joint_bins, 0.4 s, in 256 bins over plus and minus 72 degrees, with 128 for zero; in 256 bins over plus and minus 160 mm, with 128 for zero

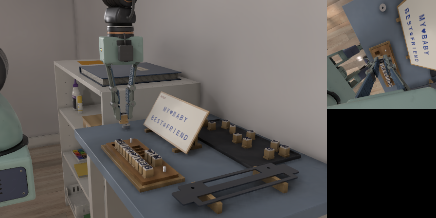R joints 5 2 22 132 -1 47 -67, 338 87 108, 0 -1 -100, 99 -11 0, 17. Torso joints 270. Base. Camera 59 -675 333, 44 86 -26, 89 -46 0

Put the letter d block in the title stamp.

125 137 130 137 122 111 129 17 128 128 128 128
